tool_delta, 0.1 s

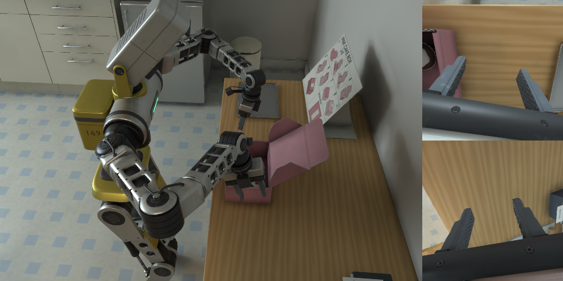R 114 908 745, 30 95 -2, 95 -31 -7, 57. L 120 1025 1216, -16 99 5, 31 0 95, 74. Base. Camera 1140, -1 68 73, 100 1 0

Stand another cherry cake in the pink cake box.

R500500499 L508546501503500482500
